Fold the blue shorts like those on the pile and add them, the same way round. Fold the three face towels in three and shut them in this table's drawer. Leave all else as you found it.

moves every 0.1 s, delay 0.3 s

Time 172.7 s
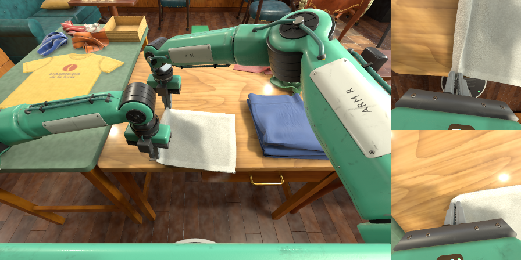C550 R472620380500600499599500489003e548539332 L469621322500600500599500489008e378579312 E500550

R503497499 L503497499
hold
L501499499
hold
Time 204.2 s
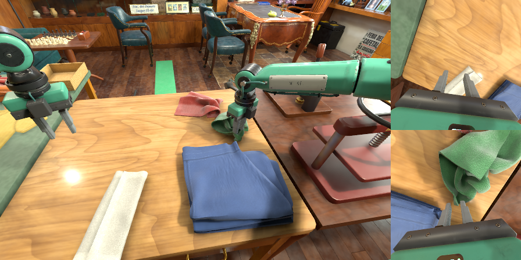C543 R540619379500600500576500566023e613541325 L410585336499600500588501547039e349555272 E492542

R500510499
R501510499e496503503
R501510499
R500508499
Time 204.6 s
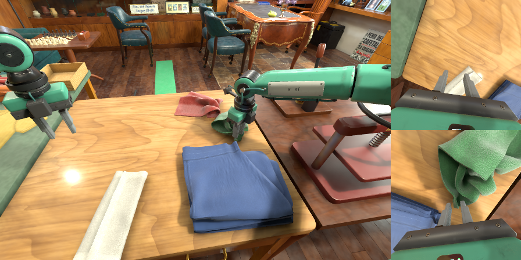C543 R540624378500600500574500567023e613543325 L410585336499600500588501547039e349555272 E492542

R500506499
R500503499
hold
hold
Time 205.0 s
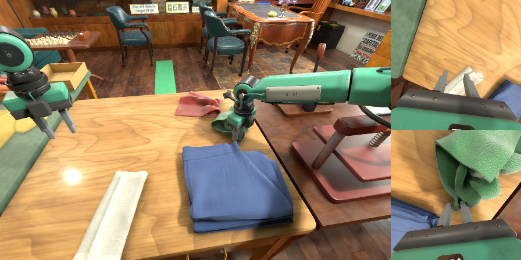C543 R540628378500600500574500567023e612544326 L410585336499600500588501547039e349555272 E492542

hold
R500499499500500500477
hold
hold
hold
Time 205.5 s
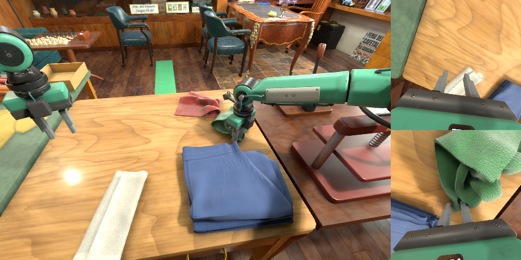C543 R540629378500600500574500567019e612544326 L410585336499600500588501547039e349555272 E492542

hold
R501501499
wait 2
R500493500
R499483500
R498471502
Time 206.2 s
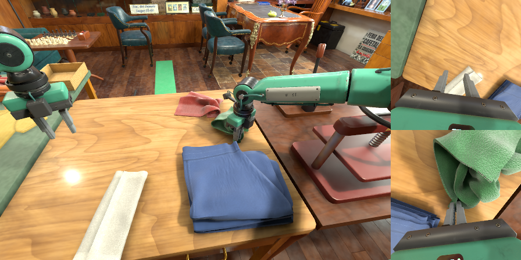C542 R540628378500600500574500567005e612544326 L410585336499600500588501547039e349555272 E492542

R497463503
R496460505500498500500
R494460506500496500500e491483501
R492461507500495500500
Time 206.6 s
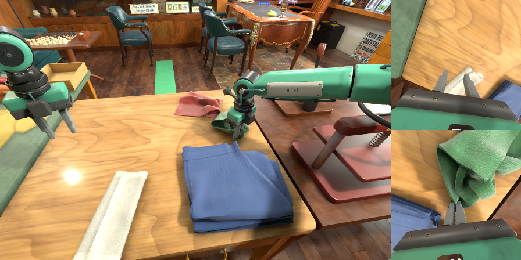C543 R539617379500600500574500567005e612540325 L410585336499600500588501547039e349555272 E492542

R491462509500495500500
R490462509500494500500
R488462509500494500500
R488462508501495500500
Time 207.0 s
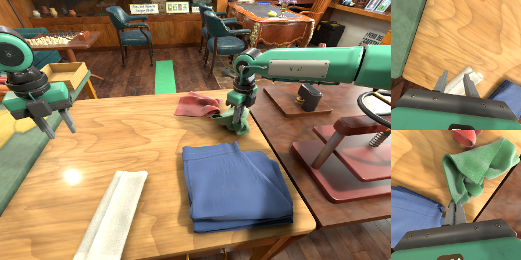C543 R536601383500600500570500572005e609533325 L410584336499600500588501547039e349555272 E492542

R487463506501495500500
R487463503501494500500e483484502
R485463501502492500500
R483463499504491499500
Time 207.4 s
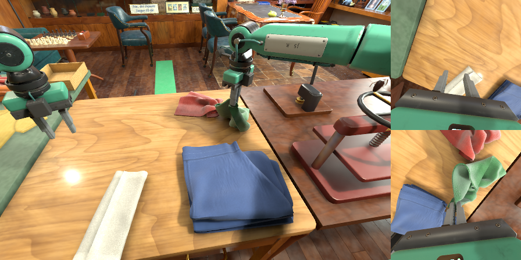C543 R531585386500600500564500577004e603527326 L410584336499600500588501547039e349555272 E492542

R481464498505490499500
R479465497506490500500
R478467497506490500500
R477468496506490500500
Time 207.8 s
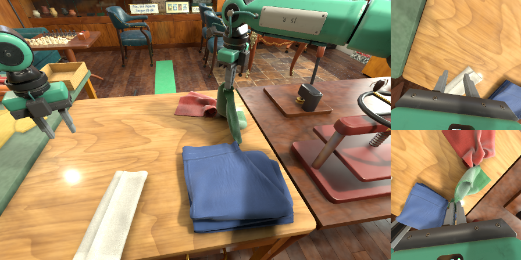C543 R523569386500600505554496584004e597520326 L410584336499600500588501547039e349555272 E492542

R475469496506490500500
R473470496507489500500e480484499
R472472495507489500500
R471474494507489499500
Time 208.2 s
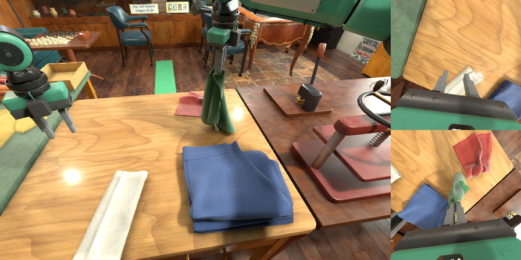C543 R514557385499599512542489590004e590514325 L410584336499600500588501547039e350555272 E492542

R470476493507489499500
R468477493506490498500
R468478492506490498500
R467480491506490498500
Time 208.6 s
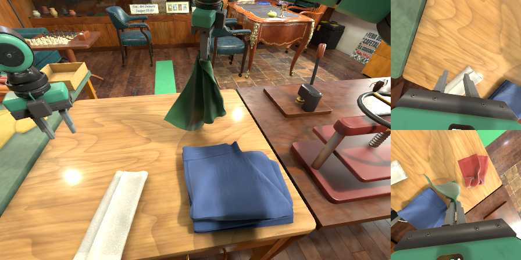C543 R501546383498598522527480594004e582508325 L410585336499600500588501547039e350555272 E492542

R468483490506490498500
R473488491505491499500
R480493493504493499500
R491496496
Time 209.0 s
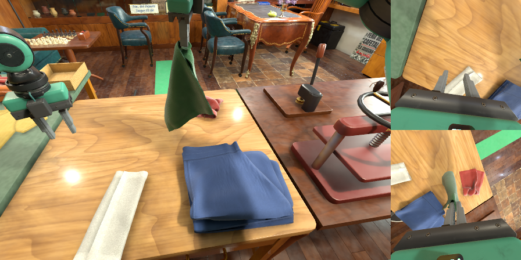C543 R485537379497595531511470595004e570503324 L410585336499600500588501547039e350555272 E492542

R498498498501499500500
hold
hold
hold
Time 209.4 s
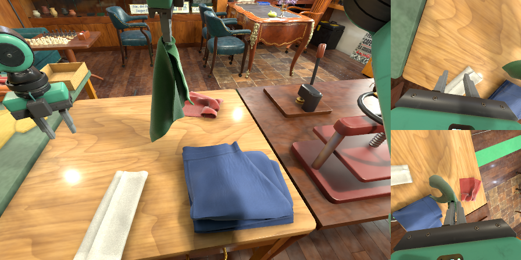C543 R480535378496594534505467594004e567502323 L411585336500600500588500547039e350555272 E492542

hold
R502499499
hold
hold
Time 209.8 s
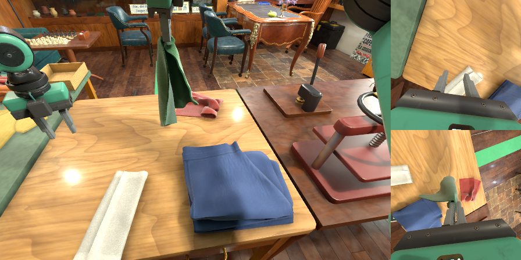C543 R480535378496594534505467594004e567502323 L410585336499600500588500547039e350555272 E492542

R502499499
hold
hold
hold
